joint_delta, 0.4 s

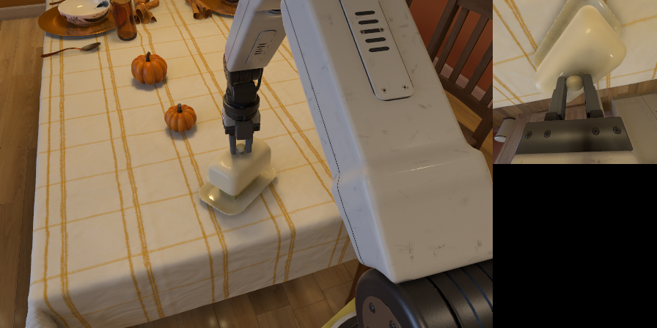R joints 23 55 86 0 39 5, 581 -205 122, 0 0 -100, -47 -88 0, 21. Camera 107 182 658, 55 -47 -69, -63 -77 2

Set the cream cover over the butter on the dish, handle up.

R496513497501489500479
